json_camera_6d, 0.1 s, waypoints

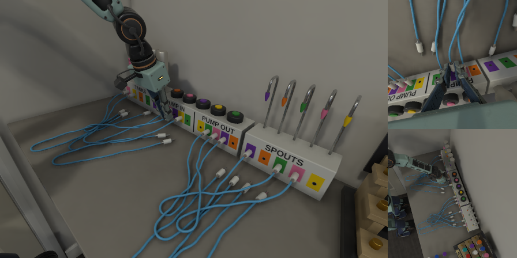R -93 -51 651, 19 66 73, -74 -38 55, 12. Base. Camera 1227, 6 -85 -52
{"arm": {"position": [-0.093, -0.051, 0.651], "rotation": [-0.639, 0.647, -0.417, -0.745, -0.384, 0.546], "gripper": 0.012}, "base": [0.000, 0.000, 0.000]}

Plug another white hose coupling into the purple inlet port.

{"arm": {"position": [-0.093, -0.051, 0.651], "rotation": [-0.638, 0.647, -0.417, -0.745, -0.383, 0.546], "gripper": 0.000}, "base": [0.000, 0.000, 0.000]}
